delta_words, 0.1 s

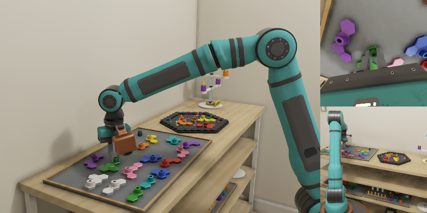R -162 480 1048, 0 100 0, 92 0 39, 17. Camera 511, 0 26 97, 100 0 0

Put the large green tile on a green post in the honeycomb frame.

R up 6 tipaway 0 close 17
